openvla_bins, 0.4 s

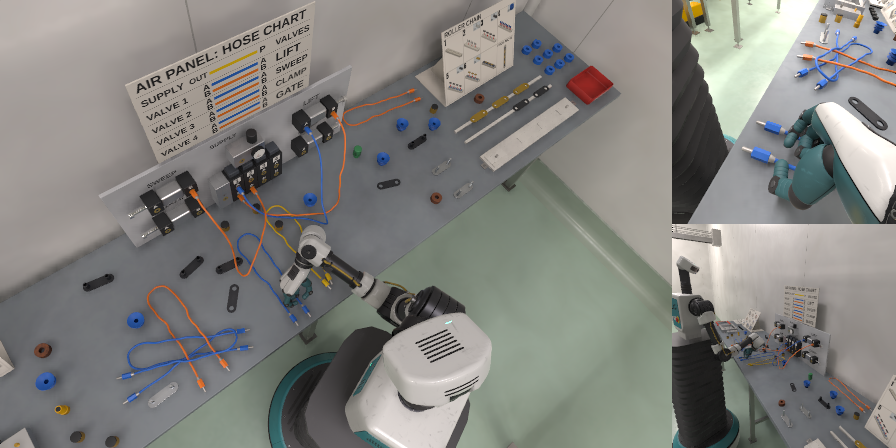R -111 244 1448, 16 71 69, -79 51 -34, 7, tips 18 31 106, 18 64 107, 6 44 73, -10 40 65, -21 39 59. Base. Camera 2301, 11 -42 -90

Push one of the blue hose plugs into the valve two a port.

129 139 143 128 128 127 20 128 126 129 128 129 129 128 128 128 128 128 129 128 128 129 128 128 128
